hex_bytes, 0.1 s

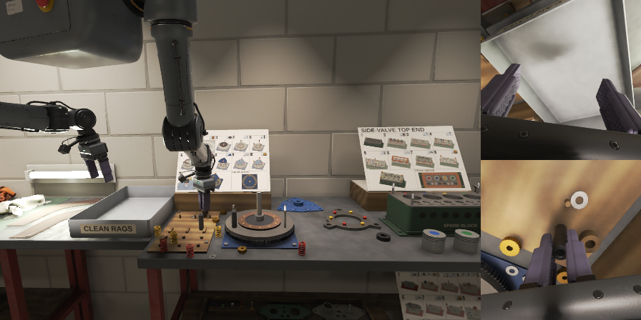R -154 375 1022, 0 100 0, -60 0 80, 17. L -505 212 915, 12 98 16, -80 0 60, 94. Base. Camera 419, 0 18 98, 100 2 0

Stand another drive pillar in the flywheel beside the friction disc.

7E87E2760800800800FF3800800800800800800000800800800
